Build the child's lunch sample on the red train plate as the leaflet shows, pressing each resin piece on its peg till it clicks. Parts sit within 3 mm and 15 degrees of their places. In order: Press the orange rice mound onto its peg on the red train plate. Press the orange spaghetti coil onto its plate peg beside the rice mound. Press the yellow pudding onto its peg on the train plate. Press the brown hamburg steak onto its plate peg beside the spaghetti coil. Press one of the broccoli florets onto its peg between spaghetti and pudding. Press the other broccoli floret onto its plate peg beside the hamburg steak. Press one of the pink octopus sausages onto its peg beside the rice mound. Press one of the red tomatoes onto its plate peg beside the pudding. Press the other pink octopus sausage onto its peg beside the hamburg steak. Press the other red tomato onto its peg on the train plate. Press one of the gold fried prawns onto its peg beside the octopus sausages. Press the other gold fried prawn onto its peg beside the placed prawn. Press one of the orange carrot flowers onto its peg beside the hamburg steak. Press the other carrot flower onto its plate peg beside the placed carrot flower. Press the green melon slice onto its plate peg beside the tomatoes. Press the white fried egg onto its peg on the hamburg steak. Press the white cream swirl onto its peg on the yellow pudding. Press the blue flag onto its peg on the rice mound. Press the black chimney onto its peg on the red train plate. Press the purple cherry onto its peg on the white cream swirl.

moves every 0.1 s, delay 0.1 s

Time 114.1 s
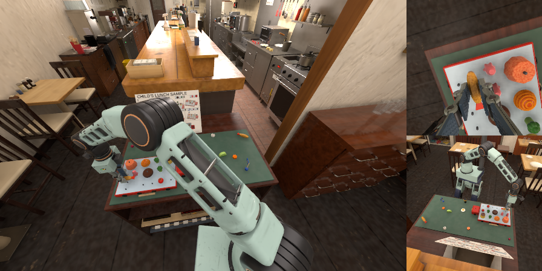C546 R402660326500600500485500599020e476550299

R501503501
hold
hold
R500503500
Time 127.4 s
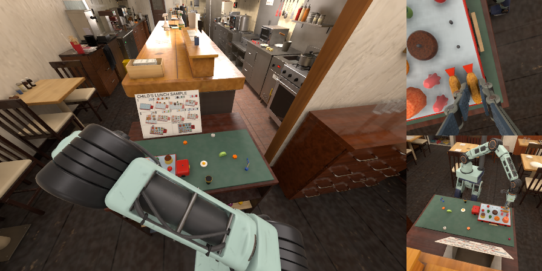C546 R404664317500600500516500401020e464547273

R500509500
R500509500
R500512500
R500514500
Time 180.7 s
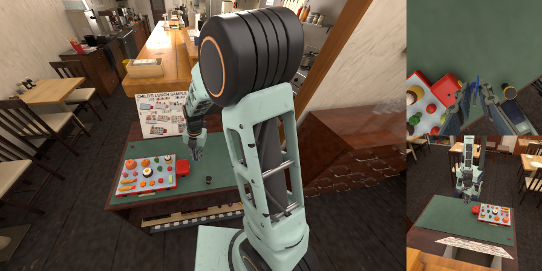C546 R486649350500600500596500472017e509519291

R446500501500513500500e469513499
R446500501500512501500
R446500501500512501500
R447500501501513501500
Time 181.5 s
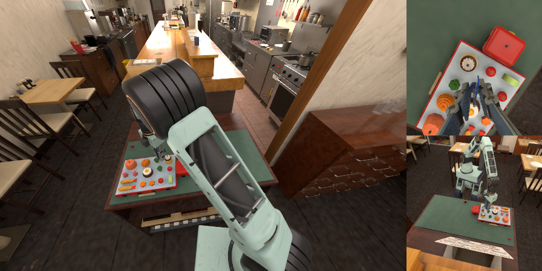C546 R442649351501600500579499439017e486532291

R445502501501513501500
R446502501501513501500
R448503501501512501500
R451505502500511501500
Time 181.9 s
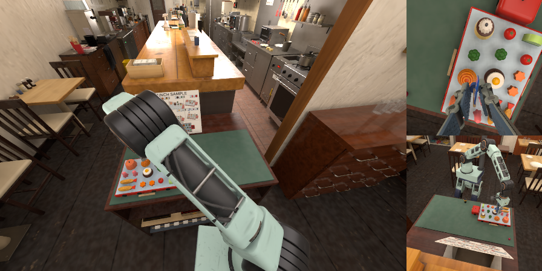C546 R418649351501600500566499425017e474546293

R457506502500510501500
R471507501500507501500
R484507500501503501500
R493504501
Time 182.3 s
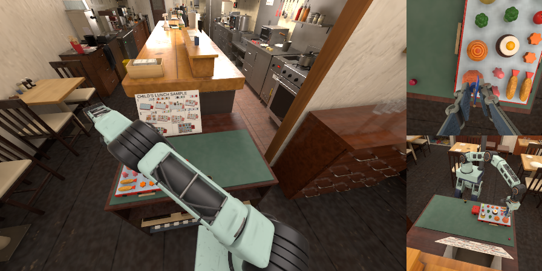C546 R400652351501600499554499416017e465564296

hold
hold
hold
R502503499
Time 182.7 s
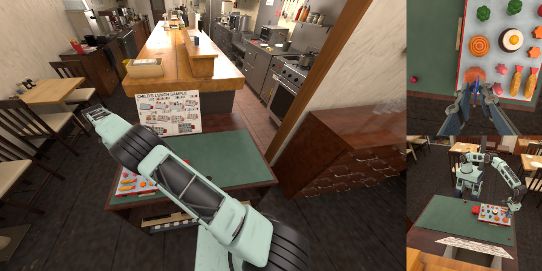C546 R398653352500600500554500416017e465566296

R503507499
R502508500
R501508500
R500509500
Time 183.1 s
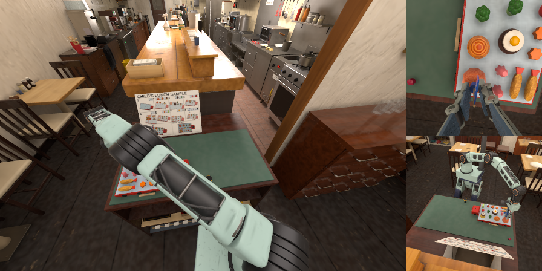C546 R399655351500600500554500416017e465566296

R500509500
R500510500
R500512500
R500514500
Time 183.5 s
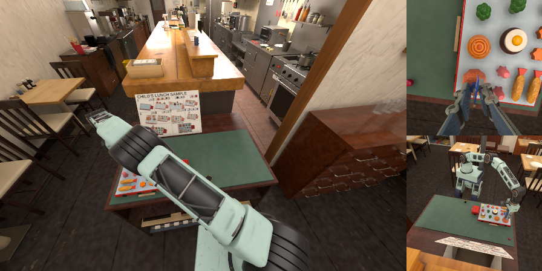C546 R399657352499600501554501416016e464567296

hold
R500510500
R500504500
R500500500
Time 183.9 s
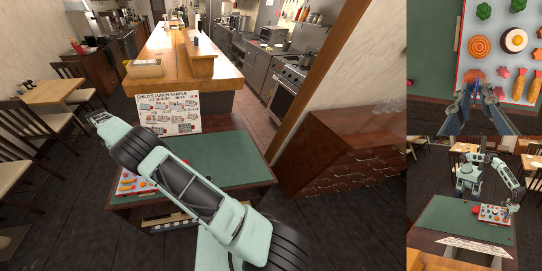C546 R399658352499600501554501416016e464567297

R500497500
R500496500
hold
hold
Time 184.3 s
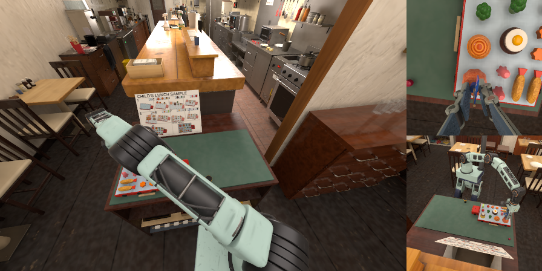C546 R399657351500600500554500416017e465566296

R501496500500500500510
R501496500500500500509
hold
hold
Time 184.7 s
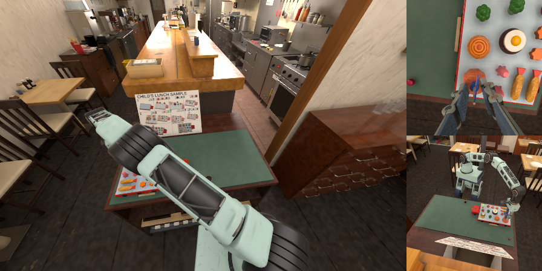C546 R399656352500600501554501416026e464565296

R500497500
R500489500
R500478500
R500466500
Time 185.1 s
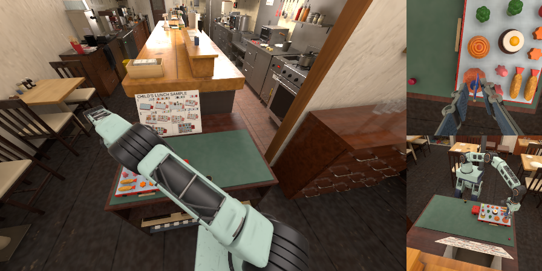C546 R399653351500600500554500416026e465565296

R501462499
R505470499499499500500
R515478497499496500527
R531485494500494499500
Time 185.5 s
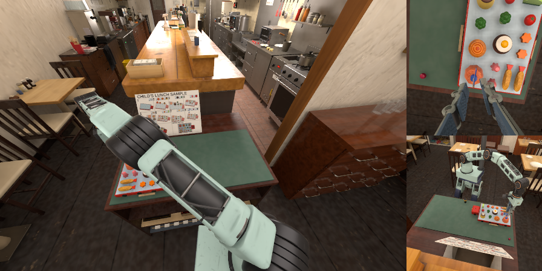C546 R401639351499600500555500416026e467559295

R543488490500492500500
R549492489500491500500
R552495490500491499500
R552497489499491499500
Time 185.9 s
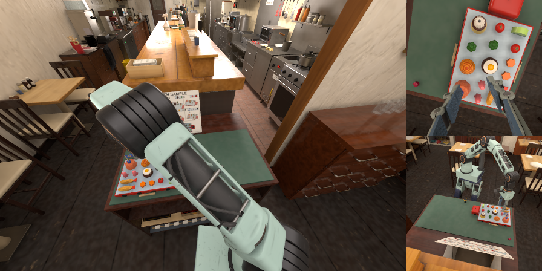C546 R420634347499600501565501424053e477539288

R552499489499490499500
R552500489499490499500e527474487
R552500489499491499500
R551499489500491499500
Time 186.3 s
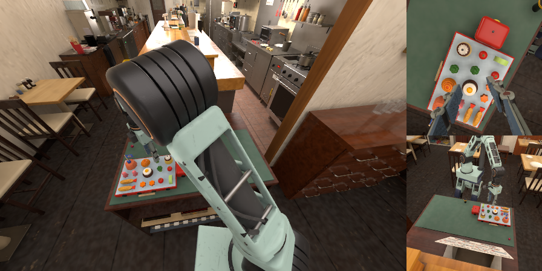C546 R443634343499600500575501434053e491525283

R552500489500490499500
R552500489499490499500
R551501490499491499500
R552502490500491499500
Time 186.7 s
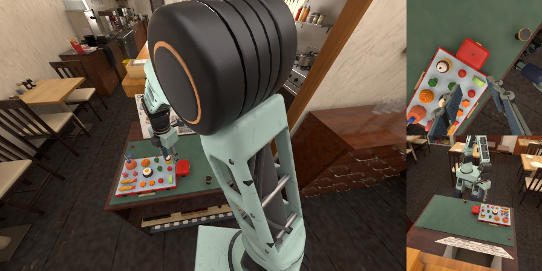C546 R465634338499600500584501446053e504516278

R552504489500491499500
R551508489499491499500
R549513490499491499500
R545517491500491499500
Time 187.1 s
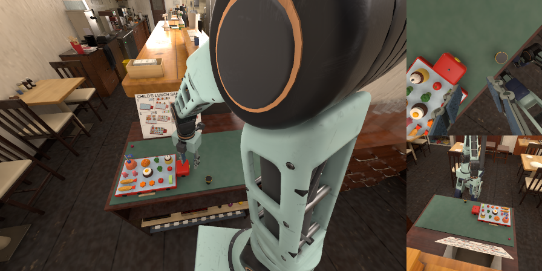C546 R488637333499600500591501458053e516510273

R539523492500492499500
R533528493499492499500
R525532495499493499500
R516534497500493499500
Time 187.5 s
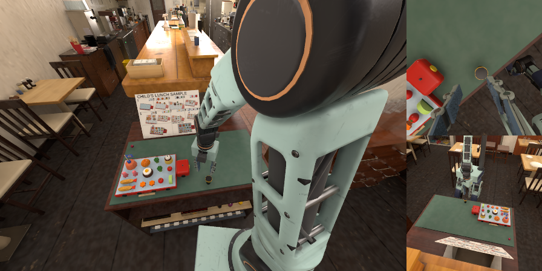C546 R504648330499600500595500470053e520510275

R509530498501494500500
R504521499500497500500
R501512499500499500500
hold
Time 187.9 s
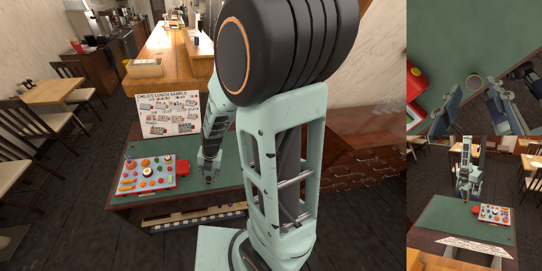C546 R507659329500600499597500476053e517514284

R500501500
hold
hold
R500508501
R501516502
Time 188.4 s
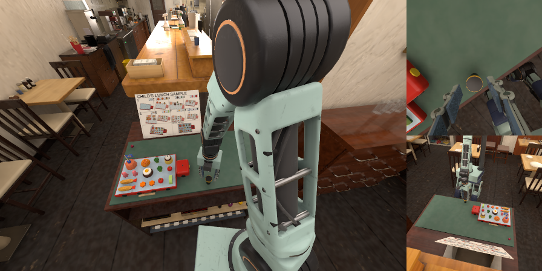C546 R508660329500600500597500476053e517514285

R501518501
R500513500
R500508500
R500504500
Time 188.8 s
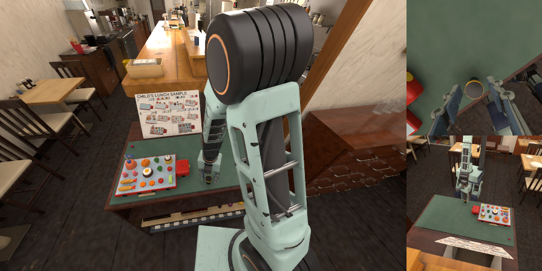C546 R508666330500600500597500476053e515518291

R500502500
hold
hold
R500500500500500500460
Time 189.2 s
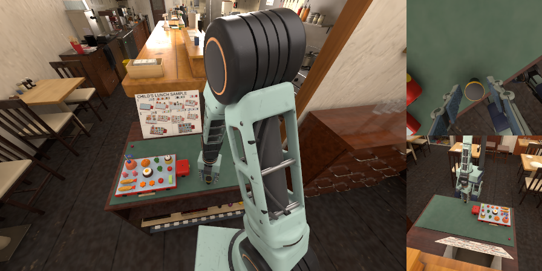C546 R508668330500600500597500476053e515518293

R500500500500500500460
R500500500500500500460
R500500500500500500460
R500500500500500500467
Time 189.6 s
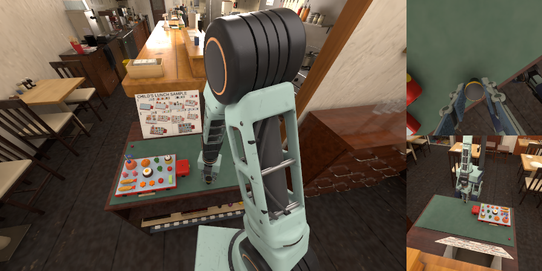C546 R508668330500600500597500476032e515518293

hold
R500499500
R500493500
R499485501500499500500
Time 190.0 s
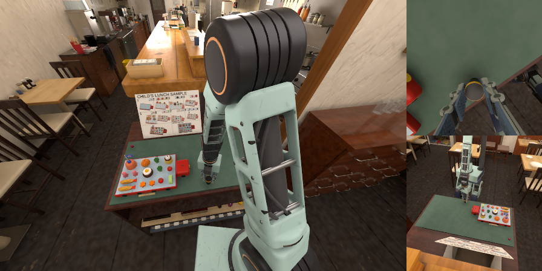C546 R508667330500600500597500476031e515518292

R495474502500498500500
R490466505500497500500
R483466510500497499500
R475472513500497499500
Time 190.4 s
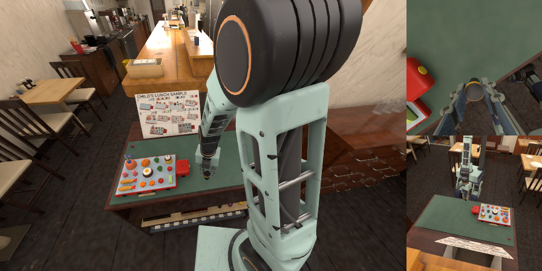C546 R505655332499600500598501480031e517514284

R467482517500497500500
R461490520500497500500
R457497523500497500500e476512513
R456501523500496501500e474515515
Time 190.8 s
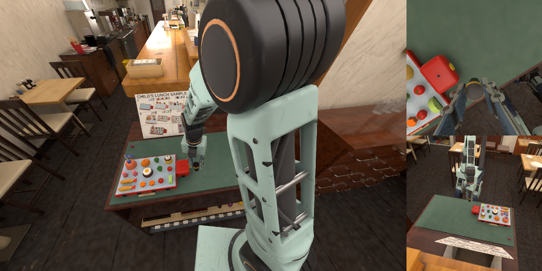C546 R490648339501600500599499484031e514514282

R461504520500496501500e478515515
R468507517
R478508511501498501500
R489508505
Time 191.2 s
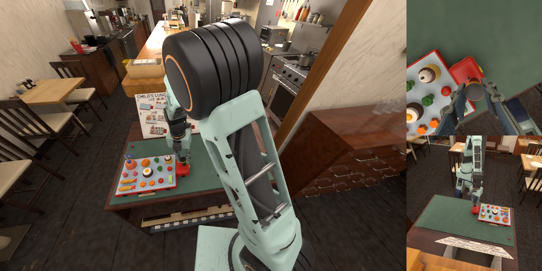C546 R474650347500600499599499489031e503521289

R497505502
hold
R500500500
hold
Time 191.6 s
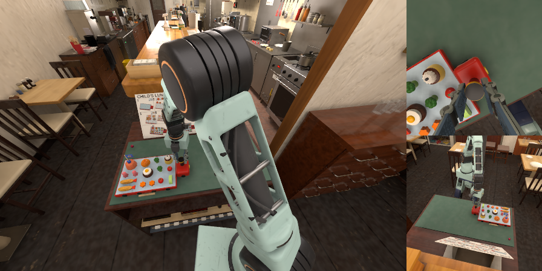C546 R472652348500600500599500490031e501522291

R500500500
R500503501
R500506501
R500508501
R501508500
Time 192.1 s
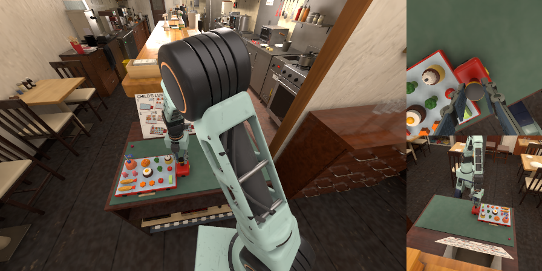C546 R472653349500600500599500490031e501523291

R500508500
R500509500
R500509500
R500512500
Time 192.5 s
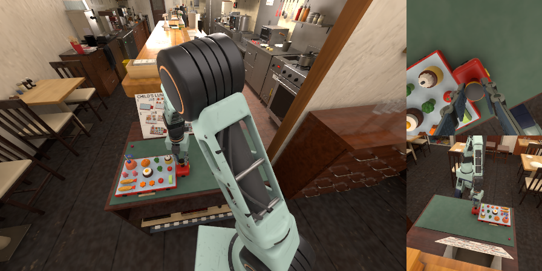C546 R472656349500600500599500490031e500524293

R500514500
hold
R499509499
R500504499
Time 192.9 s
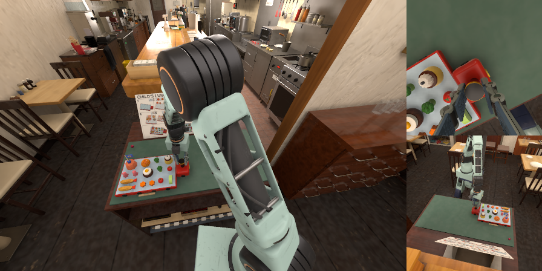C546 R472657350499600501599501490031e499525294

R500500499
R500497499
R500496500
hold
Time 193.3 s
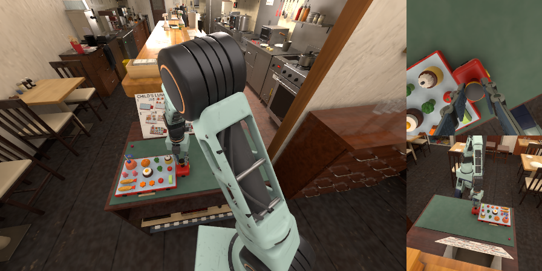C546 R472656349499600501599501490031e501524292

hold
R500496500499500499510
hold
hold
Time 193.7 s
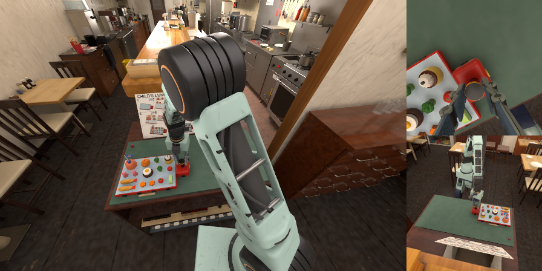C546 R472656349500600500599500490036e500524293

R500501499
R500499499500500500500
R500493499
R500484500
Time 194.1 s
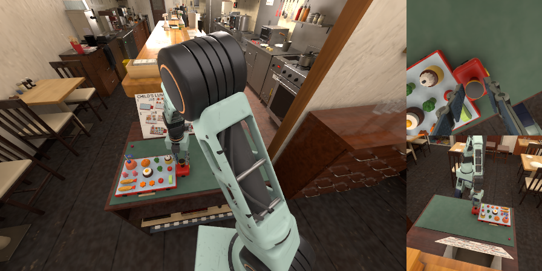C546 R472655349500600500599500490041e501524292

R500474500
R500469500
R500469500
R500476501
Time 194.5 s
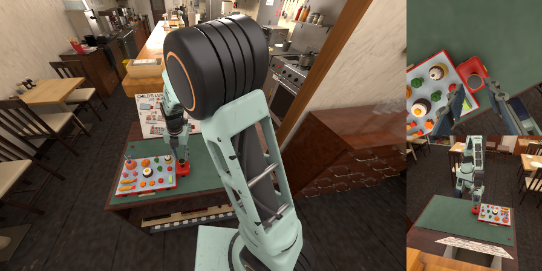C546 R472643349500600500599500490041e504520288

R500484501
R500492500
R500497500
hold
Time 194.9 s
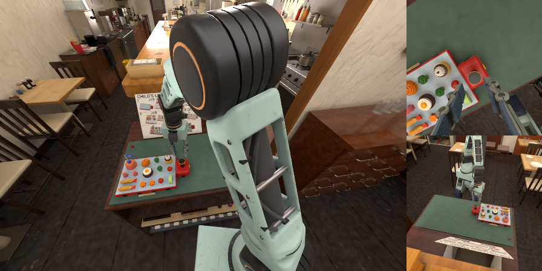C546 R472637349500600500599500490041e507517285

hold
B500501500
B499504500
B498508500
B497512500
B496515500
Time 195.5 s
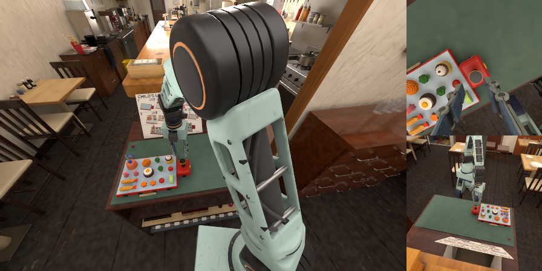C546 R472637349500600500599500490041e506517285

B495518500
B494522500
B493526500
B493528500
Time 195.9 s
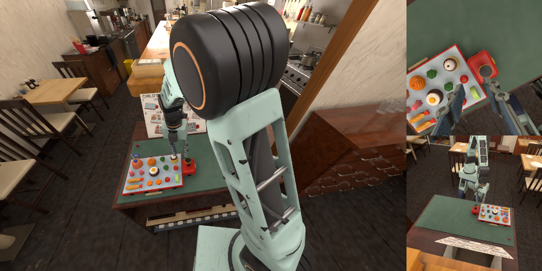C546 R472637349500600500599500490041e506517285

B492531500
B492533501
B491534501
B491536500
